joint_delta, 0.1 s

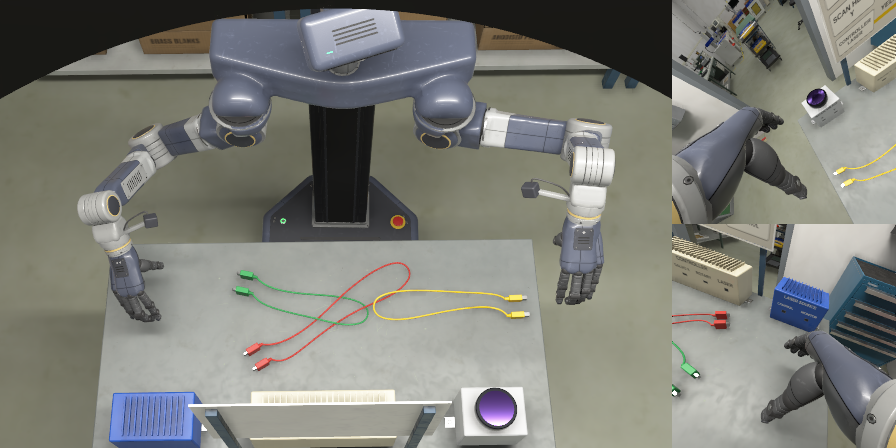R joints 93 53 -56 101 79 -90 0, 402 -401 104, 0 37 -93, 100 0 0, 96, tips 15 -12 123, 21 106 124, 4 106 125, -13 107 122, -28 104 102. L joints 75 98 -39 84 86 -105 10, 438 415 356, 0 0 -100, -100 0 0, 96, tips 15 12 123, 21 -106 124, 4 -106 125, -13 -107 122, -28 -104 102. Torso joints 534. Base. Camera 1004 -3 1866, -40 0 -92, -1 100 0

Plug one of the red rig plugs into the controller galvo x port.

R504492494500495504493500 L504492496509498505501500 T524 B500500500
